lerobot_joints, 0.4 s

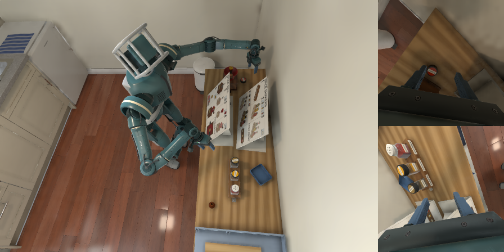R joints 54 54 -53 123 -126 93 145, 467 -228 992, 44 0 -90, -90 -2 -44, 60. L joints 77 44 -67 37 -105 87 34, 591 493 952, 8 -3 -100, 67 -74 7, 70. Torso joints 430. Base. Camera 637 -703 2192, -24 42 -87, 94 33 -10
{"right_j1.pos": 54.1, "right_j2.pos": 53.8, "right_j3.pos": -53.0, "right_j4.pos": 122.9, "right_j5.pos": -126.4, "right_j6.pos": 92.7, "right_j7.pos": 145.5, "right_grip.pos": 54, "left_j1.pos": 76.9, "left_j2.pos": 44.4, "left_j3.pos": -66.7, "left_j4.pos": 37.4, "left_j5.pos": -104.5, "left_j6.pos": 86.6, "left_j7.pos": 33.5, "left_grip.pos": 63, "t1.pos": 430.2, "forward.pos": 0.0, "left.pos": 0.0, "turn_left.pos": 0.0}

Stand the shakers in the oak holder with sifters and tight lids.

{"right_j1.pos": 54.0, "right_j2.pos": 53.8, "right_j3.pos": -52.9, "right_j4.pos": 123.0, "right_j5.pos": -126.4, "right_j6.pos": 92.7, "right_j7.pos": 145.5, "right_grip.pos": 54, "left_j1.pos": 66.0, "left_j2.pos": 51.4, "left_j3.pos": -67.6, "left_j4.pos": 54.5, "left_j5.pos": -103.8, "left_j6.pos": 82.7, "left_j7.pos": 46.3, "left_grip.pos": 63, "t1.pos": 430.2, "forward.pos": 0.0, "left.pos": -0.2, "turn_left.pos": 0.0}
